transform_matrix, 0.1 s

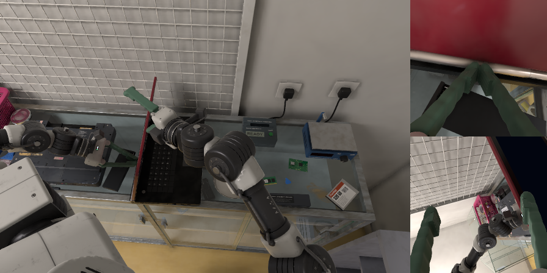R 385 411 1270, -8 93 -35, 6 -35 -94, 123. L 306 461 984, 61 -54 -57, -67 -75 0, 0. Camera 236 -55 1850, 34 42 -85, 76 -65 -1
right matrix: 0.995 0.057 -0.084 0.385 0.098 -0.350 0.932 0.411 0.024 -0.935 -0.353 1.270; gripper: 0.123
left matrix: 0.428 -0.666 0.611 0.306 -0.384 -0.746 -0.545 0.461 0.818 -0.001 -0.575 0.984; gripper: 0.000

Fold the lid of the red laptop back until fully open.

right matrix: 0.995 0.029 -0.094 0.376 0.098 -0.321 0.942 0.419 -0.003 -0.947 -0.322 1.268; gripper: 0.124
left matrix: 0.426 -0.669 0.609 0.316 -0.386 -0.743 -0.547 0.452 0.818 -0.002 -0.575 0.981
